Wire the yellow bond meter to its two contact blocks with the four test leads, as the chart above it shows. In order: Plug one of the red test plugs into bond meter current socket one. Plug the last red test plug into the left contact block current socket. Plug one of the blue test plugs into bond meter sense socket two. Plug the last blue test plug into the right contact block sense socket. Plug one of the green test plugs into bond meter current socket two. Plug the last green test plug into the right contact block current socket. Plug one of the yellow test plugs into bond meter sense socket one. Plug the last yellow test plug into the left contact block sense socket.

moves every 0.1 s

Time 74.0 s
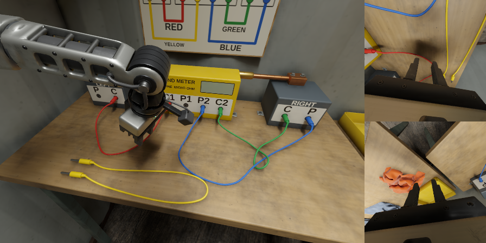C541 R616556261526593527428500569032e621536185 L470581327476594523454509412032e412516312 E518541

L449500487496483505500
L449500487496483505500
L450503487497483505500
L453507489497484505500
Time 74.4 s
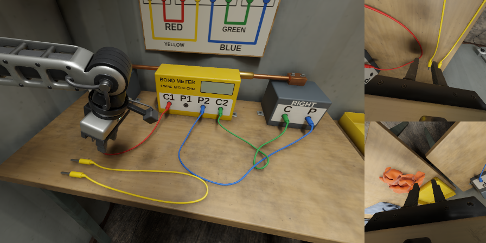C541 R616556261526593527428500569032e621536185 L448582321465593510478502402032e396521302 E518541

L463515493498490503500
L474520497e484508483
L487514499e492503491
Le498502498
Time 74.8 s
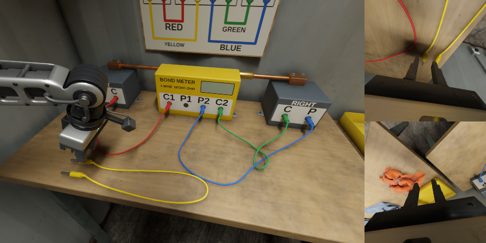C541 R616556261526593527428500569032e621536185 L435588319462592505487500401032e389525295 E518541

hold
L500500500
L499502500
L496509500
